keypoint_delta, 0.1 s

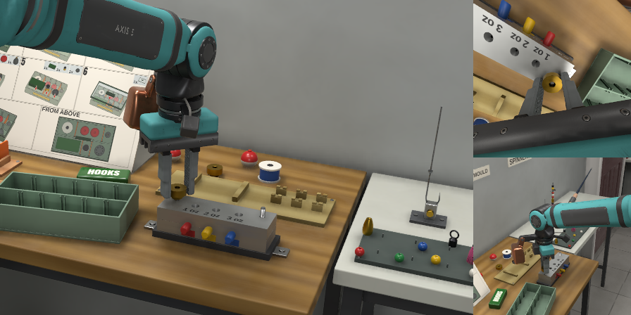R -62 507 1081, 0 100 0, -89 0 -45, 29. Camera 581, 2 39 92, 100 -6 0

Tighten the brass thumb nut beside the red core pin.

R500501501498500470499500532
